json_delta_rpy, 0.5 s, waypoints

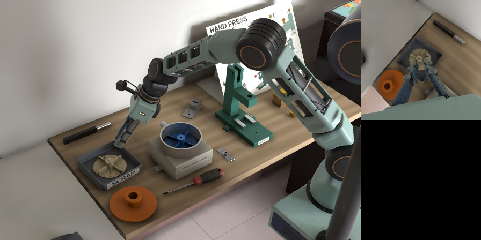R 587 313 897, 28 36 -89, 80 -60 1, 20. Base. Camera -466 935 1949, 61 -49 -63, -61 -79 3

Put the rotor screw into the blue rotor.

{"arm": {"position": {"x": 17.7, "y": 35.7, "z": -38.5}, "rotation": {"roll": -5.5, "pitch": 4.1, "yaw": -0.1}}, "base": {"forward": 0.0, "left": -0.2, "turn_left": 0.0}}
